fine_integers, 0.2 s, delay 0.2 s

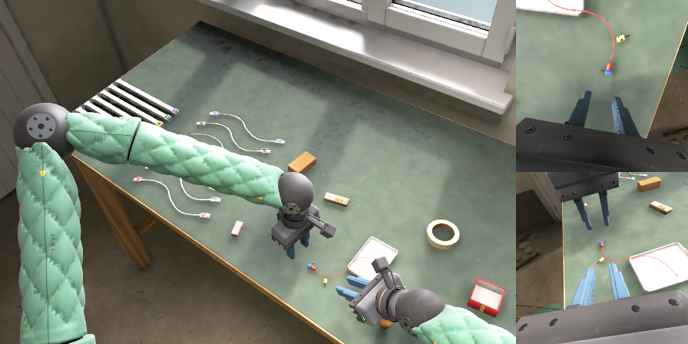R 599 -67 57, 24 78 -57, 96 -30 0, 24. L 650 81 40, 0 -1 -100, -95 30 0, 36. Camera 87 -253 1071, 53 39 -75, 49 -86 -10
59949,-6656,5740,-19169,-14143,-10021,2444,65012,8139,3954,18543,-25291,47,3604

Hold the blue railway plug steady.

59958,-6685,5736,-19167,-14142,-10021,2444,64209,4736,1778,18381,-25536,-75,3604
